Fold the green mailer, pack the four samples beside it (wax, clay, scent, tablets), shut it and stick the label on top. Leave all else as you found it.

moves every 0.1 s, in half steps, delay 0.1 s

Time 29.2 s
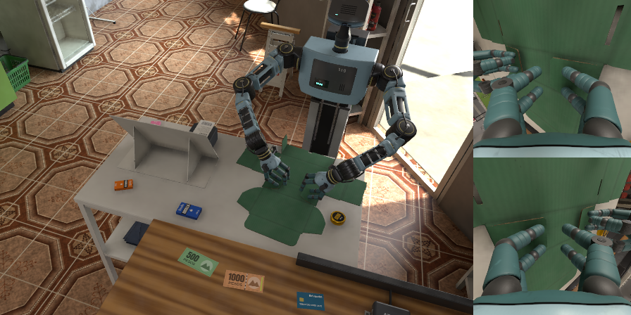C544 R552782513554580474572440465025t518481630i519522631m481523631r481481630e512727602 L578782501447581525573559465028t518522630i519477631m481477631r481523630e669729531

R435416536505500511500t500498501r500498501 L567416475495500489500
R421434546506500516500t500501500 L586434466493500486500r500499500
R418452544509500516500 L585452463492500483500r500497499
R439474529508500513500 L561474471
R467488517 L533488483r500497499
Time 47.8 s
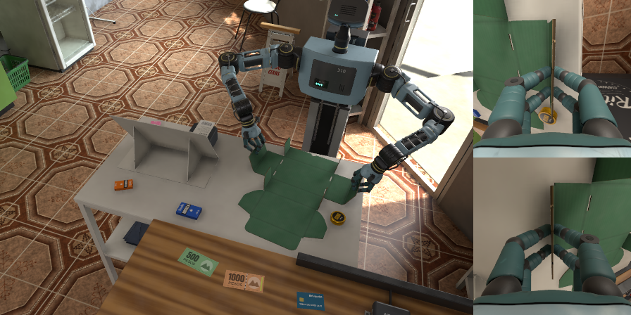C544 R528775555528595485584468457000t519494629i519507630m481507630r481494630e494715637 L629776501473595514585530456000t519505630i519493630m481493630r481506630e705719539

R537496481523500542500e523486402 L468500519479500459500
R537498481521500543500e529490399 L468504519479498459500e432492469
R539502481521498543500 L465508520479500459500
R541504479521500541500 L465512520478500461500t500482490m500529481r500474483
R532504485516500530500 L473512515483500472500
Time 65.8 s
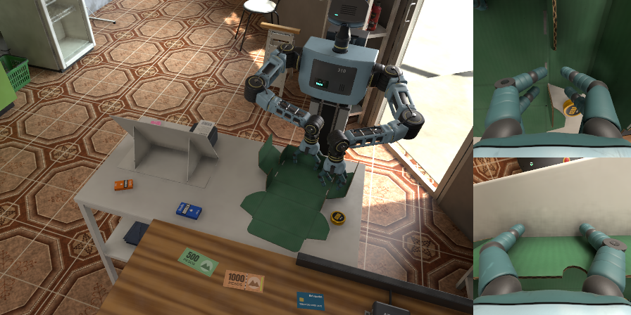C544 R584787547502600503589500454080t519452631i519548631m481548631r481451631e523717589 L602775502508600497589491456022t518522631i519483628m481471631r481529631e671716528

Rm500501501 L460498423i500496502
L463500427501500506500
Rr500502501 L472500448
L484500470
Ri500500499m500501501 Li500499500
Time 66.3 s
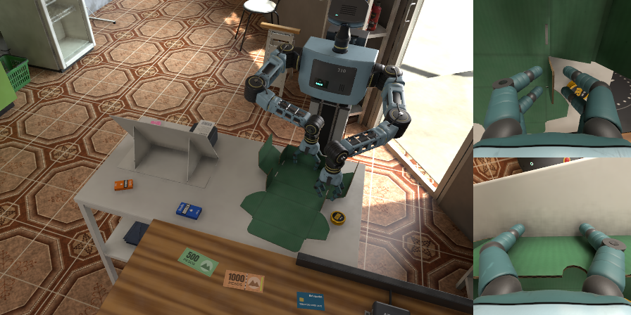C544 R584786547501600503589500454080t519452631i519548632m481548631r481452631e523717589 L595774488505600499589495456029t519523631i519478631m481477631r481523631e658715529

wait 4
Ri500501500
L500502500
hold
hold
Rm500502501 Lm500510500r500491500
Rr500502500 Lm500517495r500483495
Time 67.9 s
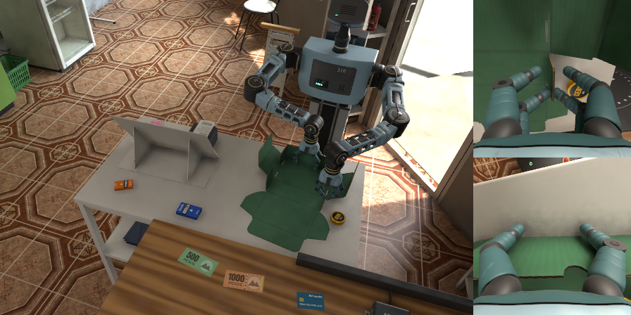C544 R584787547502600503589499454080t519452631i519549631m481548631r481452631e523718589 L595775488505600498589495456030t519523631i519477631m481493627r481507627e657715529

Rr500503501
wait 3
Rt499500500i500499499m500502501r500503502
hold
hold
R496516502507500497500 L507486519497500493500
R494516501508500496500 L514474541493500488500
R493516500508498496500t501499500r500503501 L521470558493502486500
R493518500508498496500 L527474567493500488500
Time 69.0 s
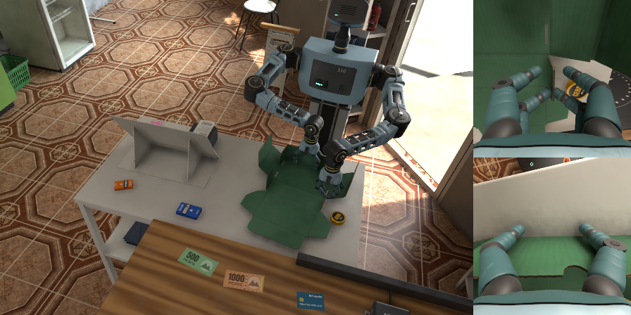C544 R584786547502600504589500454079t518452631i519547631m481548631r481452631e523717589 L596773490507600497589492456030t519523631i519477631m481493627r481507627e659715529

R491518499509498494500 L532484570e548490494
R491518499509498494500 L534494571
R491518499 L535508569
L533520566
R493518500t500500499i500501500m500499500r500501501 L530532563
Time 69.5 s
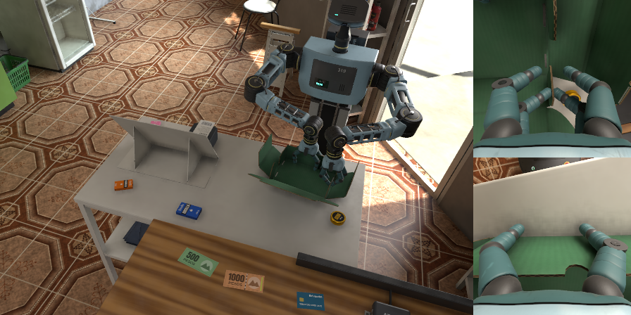C544 R584786547503600507589500455080t519451631i519548631m481550631r481453631e523718589 L602770503512599493589486456030t519523631i519477631m481493627r481507627e669713528

L527538557
Rt500501500i500501501r500500501 L519530539
Rm500498501
Rm500497501r500499501 L502506508
Ri500499500
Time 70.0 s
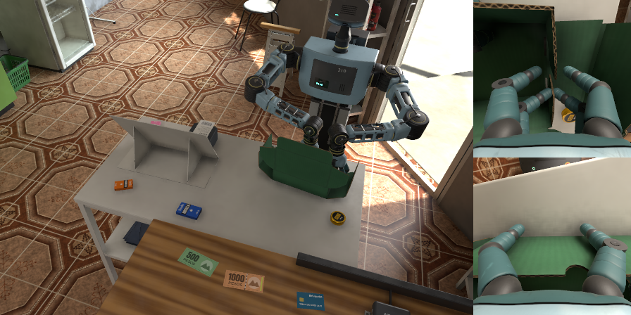C544 R584786547503600507589500455081t519452631i519549631m481550631r481454631e523718589 L607776513512599493589486456030t519523631i519477631m481494626r481508627e676716528

hold
Rm500496501r500498501
Ri500499500
hold
Ri500499500m500495501r500497501 L498502503
L499506504
L502508508
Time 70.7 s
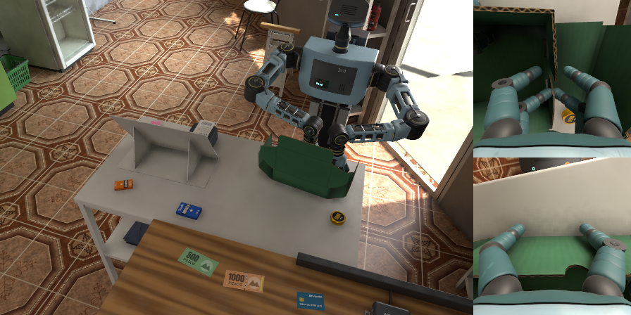C544 R584786547503600507589500455080t519452631i519548631m481550631r481453631e523718589 L607776514512599494589487456030t519523631i519477631m481494626r481508627e676717528

Rm500494501r500497501 L502510511
Rm500494502 L502510508
Rr500496501 L500506507
hold
Rt500499501
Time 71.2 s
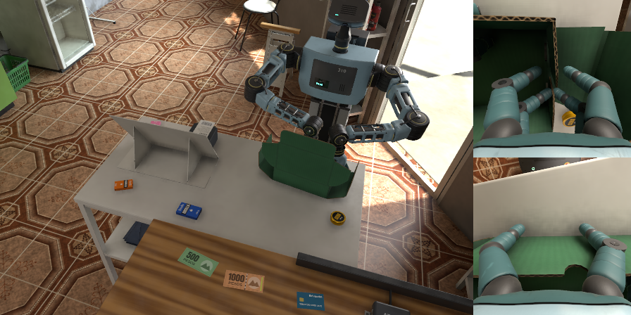C544 R584786547503600507589500455079t519452631i519548631m481549631r481453631e523718589 L608777515512599494589487456030t519523631i519477631m481494626r481508627e677717528

Rm500494501
Rr500496501
Rt500501500i500497500m500495501r500500501 Lt500492500i500508500
Rt500507499i500489500m500488500r500511500 Lt500482499i500516495
Rt500514499i500478499m500478499r500522499 Li500517495
Rt500518499i500475498m500471498r500528498 Li500516494
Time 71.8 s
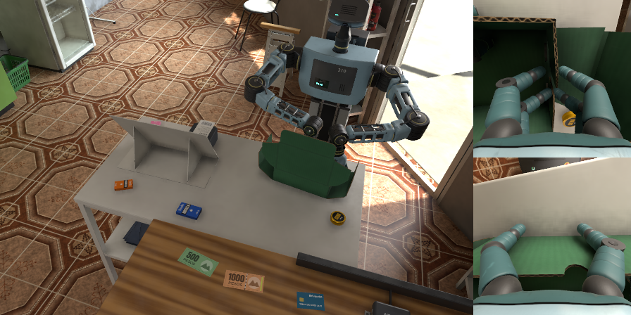C544 R584786547503600507589500455071t519455631i519542631m481549631r481453631e523718589 L608778515512599494589487456010t519512631i519486629m481494626r481508627e677717528

Rt500508500i500488500m500478500r500519500 Li500516492
Rt500499500i500502500m500488500r500511500 Lt499496499i500515492
Rt500492501i500511502m500497501r500504501 Lt499493497i500515491
Rt500492500i500513501m500501501r500500501 Lt499489495i500515491
Rt500493500i500511500m500504501r500497501
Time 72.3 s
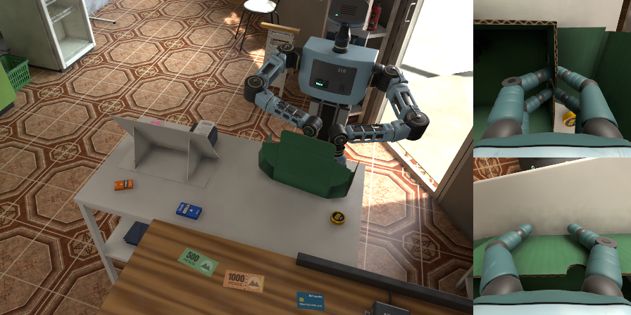C544 R583786546504600506589500455054t519462631i519532632m481538631r481461630e522718589 L608778515512599494589486456000t518509631i519495626m481494626r481508627e677717528

Rt500495500i500509500m500505501r500496501
Rt500496500i500507500m500506501r500495501 Lt501495498
Rt500497500m500507501r500494501 Lt501493497
Ri500504500r500493501 Lt501490495
Rt500498500m500508501 Lt501486493
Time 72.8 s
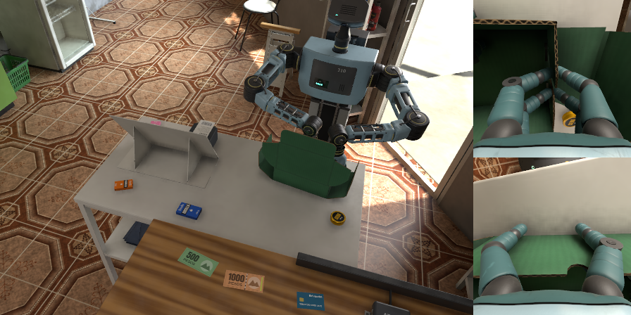C544 R583786546504600506589500455071t519455631i519543632m481538631r481462630e522718589 L608778515512599494589486456000t519509631i519496626m481494626r481508627e677717528

Ri500503499r500492501 Lt501483492
R498502503504500498500i500503499 L500502500t500481490
R498476503503498499500 L499504502
R501448503499498502500 L499506502
R503422502496498502500t500499500m500505500e495456497
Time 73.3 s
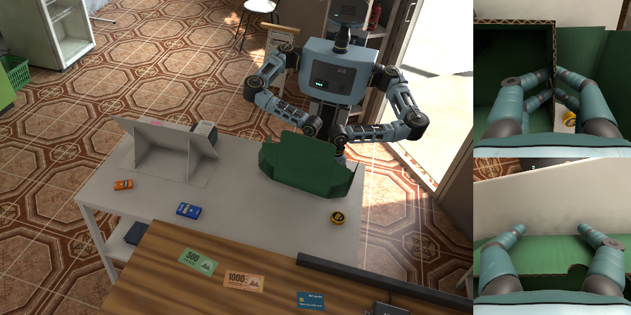C544 R583785546503600506590500456076t519454631i519546631m481543632r481456631e522717590 L608778515512599494589486456000t519507630i519494626m481494626r481508627e677717528

R504406505492498504500t500498500i500503500m500504500r500497500
R502396504491498503500i500502500
R499408504492500504500
R501440503
R501472503499500502500
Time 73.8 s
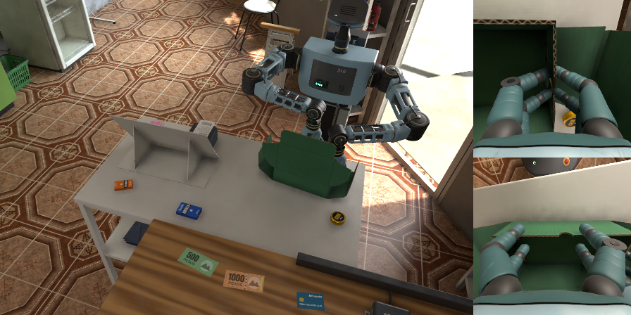C544 R583766547501600500590500457080t519452631i519548631m481548632r481453631e520708590 L608778515512599494589486456000t519506630i519494626m481494626r481508627e677717528

hold
hold
hold
R459482511496500492500t500505500i500495500m500496500r500505500
R417464519492500483500t500511500i500488500m500490500r500511500
R381448526490500476500t500511500r500511500
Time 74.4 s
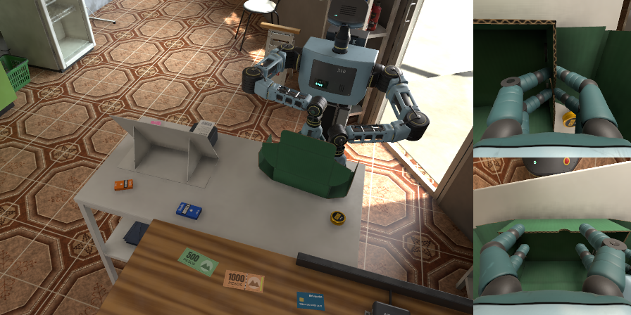C544 R583764547501600500590499457079t519453631i519547631m481548632r481453631e519706590 L608778515512599494589486456000t519506630i519494626m481494626r481508627e677717528

R369444530488500475500t500511500i500489500m500490500r500511500
R366450523488500475500t500505500i500495500m500489500r500505500e414498628
R366458516490500476500t500505500i500495500m500496500r500505500e432498626 L500504500
R364472505490500476500t500504500i500495500m500495500r500504500
R361484496490500479500t500505499i500493499m500494499r500507499
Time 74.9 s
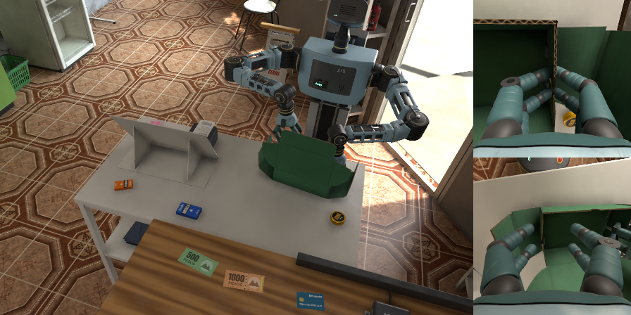C544 R557754551518598492588480458052t519466632i519535631m481534632r481466631e500706615 L608778515512599494589486456000t519506630i519494626m481494626r481508627e677717528

R358492489490502479500t500514497i500479495m500479495r500521495
R362500487488502478500t500501500i500499500m500498500r500501500
R392516492486502474500t500497501
R425534500483500467500m500509501
R456550509480500462500t500497500
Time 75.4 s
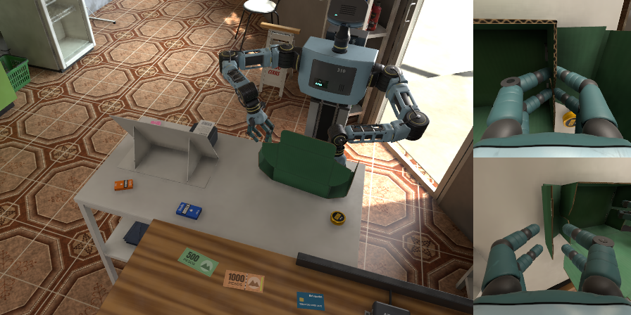C544 R530752549535592484583462460037t519473631i519525630m481526631r481474631e494708632 L608778515512599494589486456000t519506630i519494626m481494626r481508627e677717528

R471558512479500459500
R478562512477502458500m500501500
R481562511479502459500i500501500
R484544509486502471500
R492524504
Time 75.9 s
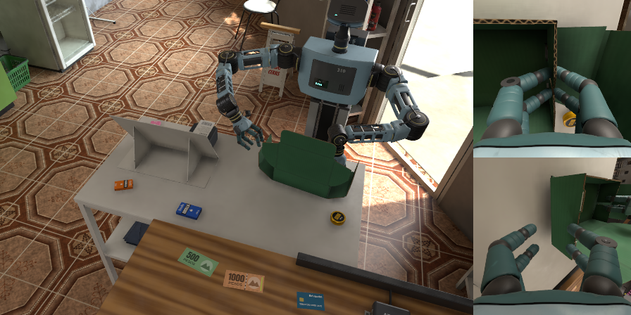C544 R523763550559576473568435467044t519470631i519530631m481531631r481470631e494715642 L608778515512599494589486456000t519506630i519494626m481494626r481508627e677717528

R499508502496500495500
hold
hold
R503498502
R508508498497500493500
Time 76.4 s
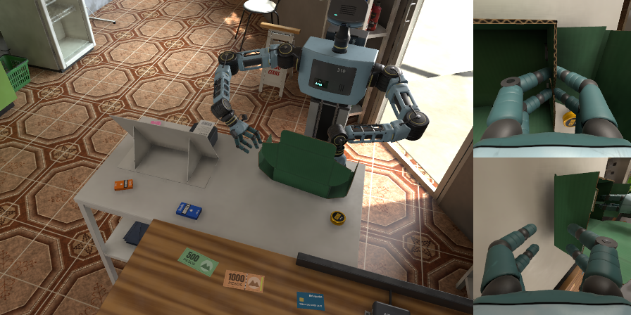C544 R522766551564570470563429470045t519470631i519530631m481531631r481470631e494716643 L608778515512599494589486456000t519506630i519494626m481494626r481508627e677717528

R516526491489500481500
R524546485483500467500e507534483
R529556481479500459500e510544475
R536550478481500463500
R548532475
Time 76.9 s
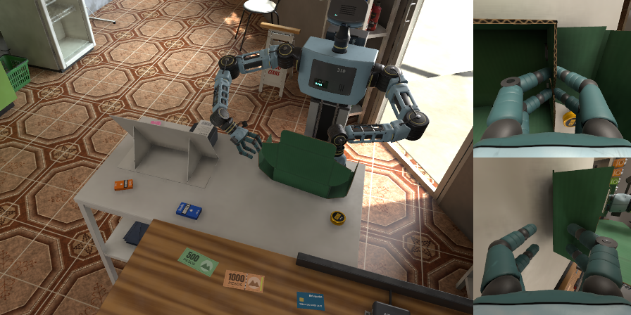C544 R526773548576555465550416476045t519470631i519530631m481531631r481470631e495721641 L608778515512599494589486456000t519506630i519494626m481494626r481508627e677717528

R558510474
R564490473
R564474473501500503500
R559458472503500509500
R562452472508500517500
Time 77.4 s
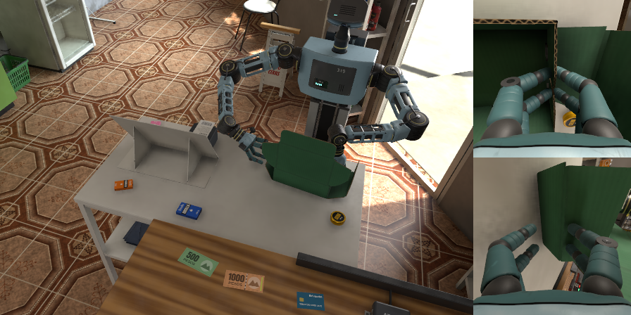C544 R537773543579549463544413479045t519470631i519531631m481531631r481470631e496725637 L608778515512599494589486456000t519506630i519494626m481494626r481508627e677717528

R567454468512500525500
R569470469517500533500e501464448
R561488474518500538500e504462440
R548504479519500544500
R534514485520500545500
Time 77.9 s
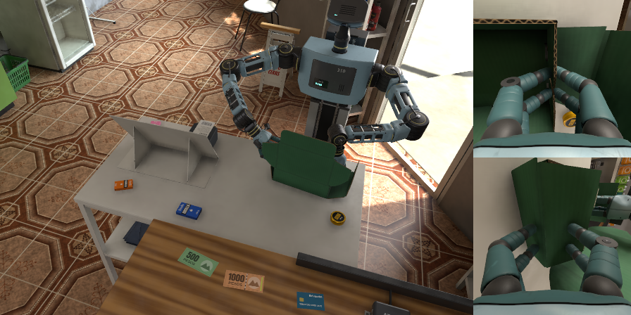C544 R550767537568567468560425472045t519470631i519530631m481531631r481470631e496719629 L608778515512599494589486456000t519506630i519494626m481494626r481508627e677717528

R525518488522500546500
R520518492522500546500
R515518496522500546500
R512520496521500548500
R509522497521500548500
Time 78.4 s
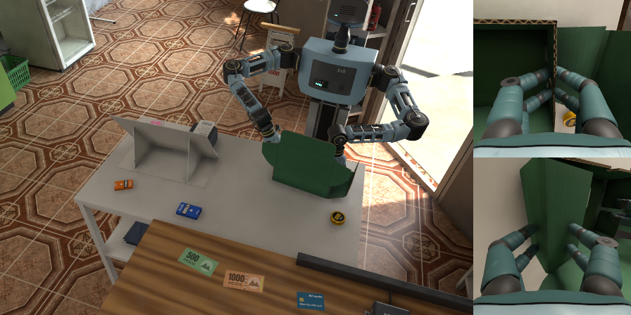C544 R554771535543588480580453463045t519470631i519531631m481531631r481470631e499713617 L608778515512599494589486456000t519506630i519494626m481494626r481508627e677717528

R511524495521500548500
R509524497522500546500e546472425
R508524498522500546500 Le496498499
R506520499518500538500
Rm500499501
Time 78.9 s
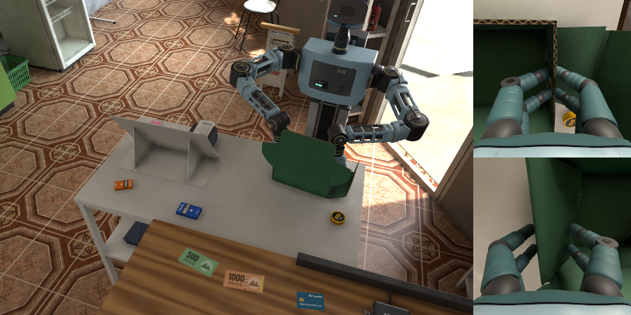C544 R555777534512599495590487458045t519469631i519531631m481531631r481469631e507708603 L608778515512599494589486456000t519506630i519494626m481494626r481508627e677718528

R502506501504500512500i500499500
hold
hold
Rm500499500
R499502502499500502500t500505500m500498499r500505500
R496506502489502509500i500499500m500499499
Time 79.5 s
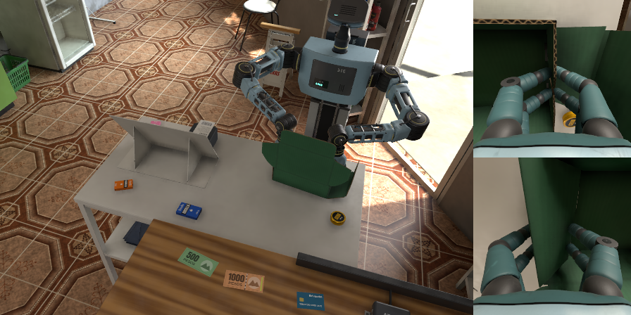C544 R555778534504600497591495458045t519469631i519531631m481531632r481469631e511705598 L608778515512599494589486456000t519506630i519494626m481494626r481508627e677717528

R493512503478502519500t500505500i500501500r500506500
R492514504469502525500t500504499i500491498m500490498r500507498
R491514506465502527500t500510497i500481495m500480495r500517495
R491510506462502525500t500504499i500488498m500489498r500508498
R493504507458500523500t500504500i500491499m500493499r500506499
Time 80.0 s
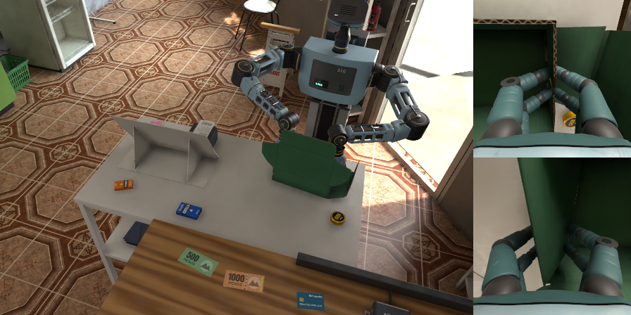C544 R553780534492598483590500457034t519477630i519527630m481523630r481478630e510704600 L608778515512599494589486456000t519506630i519494626m481494626r481508627e677717528

R493500507458500520500t500502500i500493499m500496500r500505499
R493500507458500520500t500503500i500492499m500494499r500506499
R491500506459500521500t500503499i500490498m500494498r500507498
R491500506459500521500t500503499i500489498m500493498r500507498
R489500505458500523500t500504499i500488497m500493498r500508497
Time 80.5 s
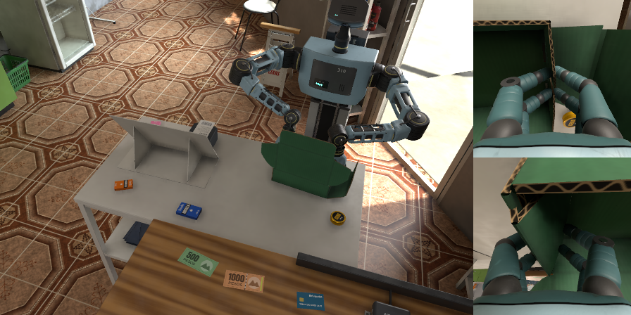C544 R552780535479587456590500457025t519481630i519523630m481517629r481483630e507704603 L608778515512599494589486456000t519506630i519494626m481494626r481508627e677717528

R489500505459500521500t500504499i500487497m500493498r500508497
R491500503470500516500t500504499i500486496m500493498r500509497 Lt498499500
Rt500504498i500484495m500492497r500509496 Lt498498500
Rt500504498i500483494m500491496r500510496 Lt497497499
Rt500505498i500482493m500490495r500511495 Lt497494497i500515492
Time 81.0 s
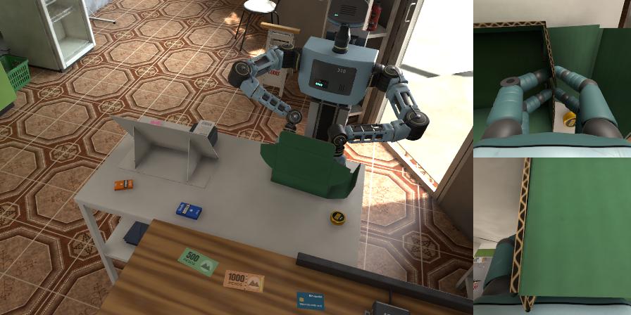C544 R550779535470571437590500457021t519484629i519521630m481514629r481486629e507708604 L608778515512599494589487456000t519508631i519494626m481494626r481508627e677717528

Ri500481493m500489495r500511495 Lt498490495i500514492
Rt500506498i500481493m500488495r500512495 Lt500487493
Ri500480492m500487495r500513494
Rt500507498i500479492m500486494r500515493
Rt500508497i500479491m500486493r500516492 Lt502495498
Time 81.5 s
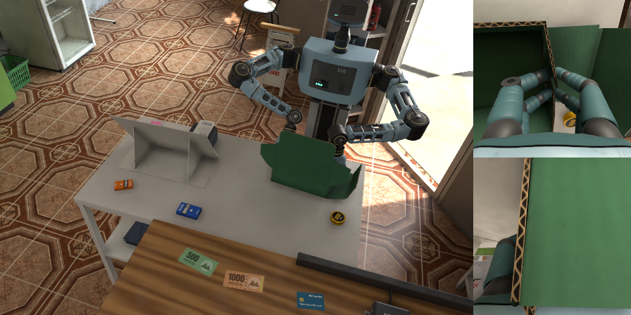C544 R550779535469571436590500457018t519485628i519519629m481513628r481487628e507708604 L608778515512599494589486456000t517508631i519495626m481494626r481508627e677717528

Ri500478491m500485493r500517492 Lt503493498
Rt500509497i500477490m500484492r500517492 Lt503490497
Rt500509496i500477489m500482491r500518491 Lt502487494
Rt500510496i500476488m500481490r500519490 Lt500484492
Ri500475488m500480490r500520490 Lt499483490
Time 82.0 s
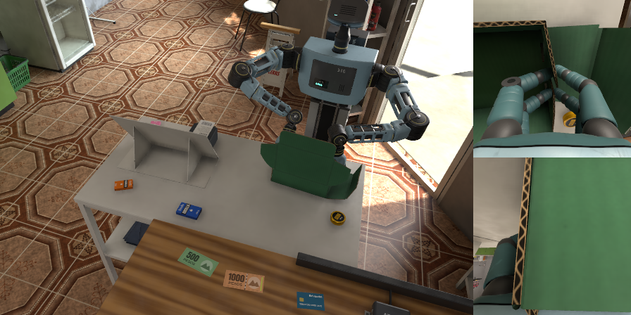C544 R550779535469571436590500457015t519486628i519517629m481512628r481488628e507708603 L608778515512599494589486456000t520508631i519495626m481494626r481508627e677717528

Rt500511496i500474487m500479489r500521489
Rt500511495i500474486m500479488r500522488
Rt500512494i500474485m500478487r500523487 Lt497497499
Ri500473485m500477487 Lt496496498
Lt496494497
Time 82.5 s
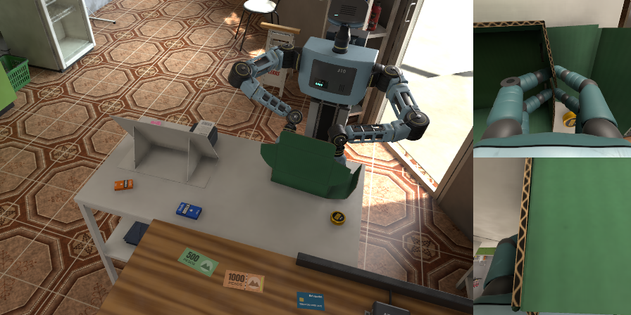C544 R550779535469571437590501457013t518487627i519516629m481512628r481488628e507708603 L608778515512599494589486456000t519507631i519494626m481494626r481508627e677717528

R499498502 Lt497490495
Lt499487493
Lt501484492
hold
hold
